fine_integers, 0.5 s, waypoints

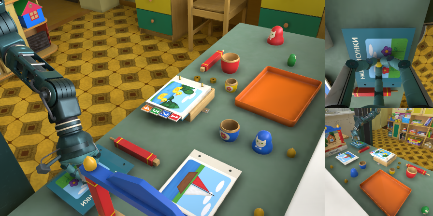R 25 -258 45, 0 0 -100, 52 85 0, 11, tips 0 -13 150, 11 7 150, -13 7 151. Base. Camera -229 -760 670, 60 50 -63, 60 -80 -7
2471,-25789,4480,-8460,-30230,-70,1088,0,-1336,15027,1130,652,14995,-1284,741,15065,0,0,0

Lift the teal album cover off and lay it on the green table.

2249,-25693,2058,-8270,-30277,10,1043,0,801,13755,-1372,-749,13191,1415,-1058,12866,12,0,2
